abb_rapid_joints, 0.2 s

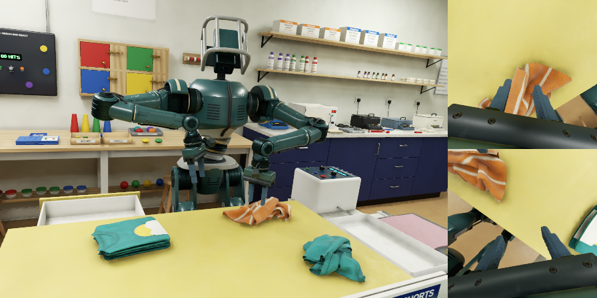R joints 86 64 -101 144 -109 72 -146, 293 -169 969, 12 18 -98, 75 -66 -3, 68. L joints 77 20 -96 99 -104 82 -153, 406 30 903, 0 1 -100, -81 -59 0, 40. Torso joints 454. Base. Camera 1398 -563 1368, -89 39 -23, 39 92 8
T_ROB_R: MoveAbsJ [85.9,63.6,-101.2,144.2,-109.0,71.7,-145.7], vmax, fine, tool0;
T_ROB_R: g_MoveTo 67.6;
T_ROB_L: MoveAbsJ [77.2,20.3,-96.5,99.3,-103.6,81.8,-153.2], vmax, fine, tool0;
T_ROB_L: g_MoveTo 40.3;
Set_torso [454.0];
Set_base [0.0,0.0,0.0];

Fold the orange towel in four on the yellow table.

T_ROB_L: MoveAbsJ [75.1,19.3,-97.9,97.7,-106.1,79.7,-152.7], vmax, fine, tool0;
